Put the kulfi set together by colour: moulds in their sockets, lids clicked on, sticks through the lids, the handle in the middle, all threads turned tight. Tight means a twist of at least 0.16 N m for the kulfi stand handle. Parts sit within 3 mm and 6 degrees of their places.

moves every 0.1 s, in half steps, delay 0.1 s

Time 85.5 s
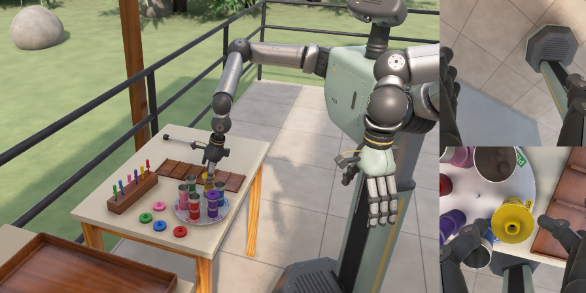C530 R492713564480598499499500600060t500460645i523590639m500538646r477589639e522606626 L585634425501600500476500597126t500576645i523426647m500426647r477426647e659548436

R502474501i500511491r500511492
R501448503i500509493r500509493
R499424502
R502414501r500503497
R502428501
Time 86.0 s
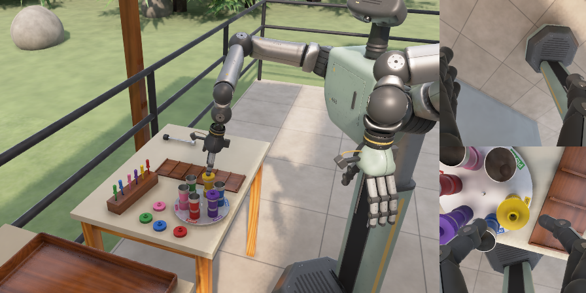C530 R492696564480598499499501600060t500460645i523602629m500538646r477601630e524597629 L585634425501600500476500597126t500576645i523426647m500426647r477426647e659548436

R501452503
R501474503
hold
hold
hold
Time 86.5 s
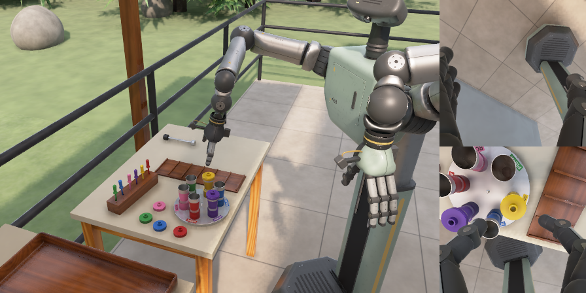C530 R492691564480598500499500600060t500460645i523602630m500538646r477602629e525594630 L585634425501600500476500597126t500576645i523426647m500426647r477426647e659548436

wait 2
B502498502
B508491509
B516480518
B525470527
B532462534
